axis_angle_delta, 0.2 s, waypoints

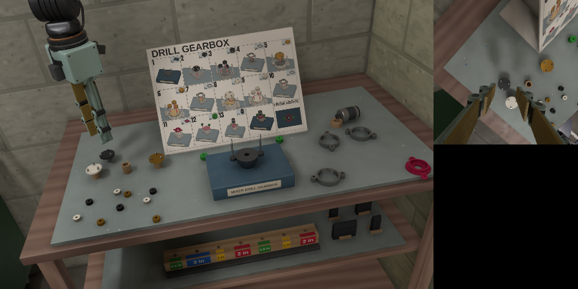R 751 -119 124, -2 -1 -100, -82 -57 2, 55. Camera -162 -364 637, 82 -6 -56, -15 -98 -11

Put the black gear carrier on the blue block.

position: 0.1 0.0 -2.2; rotation: 0.25 -0.89 -0.39 1.0
